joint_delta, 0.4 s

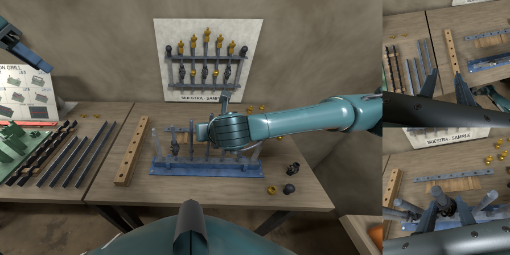R joints 90 31 -99 127 -141 86 95, 462 -62 220, 72 6 -69, 10 -99 1, 37. L joints 125 69 -97 92 -76 90 -1, 488 375 422, 39 -19 -90, -44 -90 0, 33. Torso joints 431. Base. Head 0 43. Camera 112 0 563, 73 0 -69, 0 -100 0

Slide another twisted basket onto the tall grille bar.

R423488429461382460539463 L500501500501500499500500 B500500500
